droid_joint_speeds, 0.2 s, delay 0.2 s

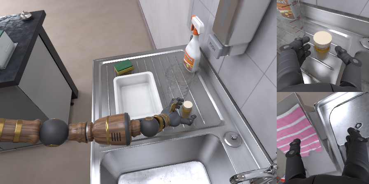R joints 53 0 62 0 -115 -90, 700 -237 1114, 0 0 -100, 0 100 0, 126, tips 0 -75 145, 23 74 147, 0 74 147, -23 74 147. L joints 43 20 40 140 36 -29, 795 607 1040, 63 66 -41, 72 -70 -3, 70, tips 0 44 145, 23 -43 147, 0 -43 147, -23 -44 147. Torso joints 907. Camera 710 144 1735, -17 61 -77, 98 17 -8

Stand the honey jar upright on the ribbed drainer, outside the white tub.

[0.00, 0.00, 0.00, 0.00, 0.00, 0.00, 0.00, 0.000, 0.000, 0.000, 0.000, 0.000, 0.000, 0.000, 0.000, 0.000, 0.000, 0.000, 0.000, -0.25, 0.06, 0.86, 0.45, 0.55, -0.47, 0.35, 0.000, 0.000, 0.000, 0.000, 0.000, 0.000, 0.000, 0.000, 0.000, 0.000, 0.000, 0.000, 0.000]
